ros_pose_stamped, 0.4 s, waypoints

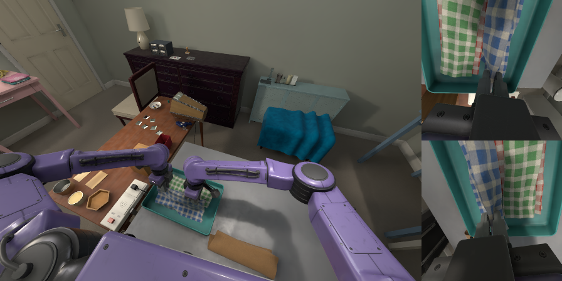R 317 131 101, -18 2 -98, 98 -12 -18, 10. L 337 287 102, -18 2 -98, -98 12 18, 10. Base. Camera 127 18 730, 64 15 -75, 23 -97 0
right_pose: {position: {x: 0.3172, y: 0.1307, z: 0.1011}, orientation: {x: -0.747, y: -0.659, z: 0.061, w: 0.066}}
right_gripper: {position: 0.0101}
left_pose: {position: {x: 0.3367, y: 0.2870, z: 0.1022}, orientation: {x: 0.660, y: -0.746, z: -0.069, w: 0.061}}
left_gripper: {position: 0.0100}
base: {forward: 0.0000, left: 0.0000, turn_left: 0.000}

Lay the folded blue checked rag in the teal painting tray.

right_pose: {position: {x: 0.3410, y: 0.1279, z: 0.0802}, orientation: {x: -0.749, y: -0.660, z: 0.039, w: 0.046}}
right_gripper: {position: 0.0071}
left_pose: {position: {x: 0.3605, y: 0.2835, z: 0.0807}, orientation: {x: 0.661, y: -0.748, z: -0.046, w: 0.042}}
left_gripper: {position: 0.0071}
base: {forward: 0.0001, left: 0.0000, turn_left: 0.000}
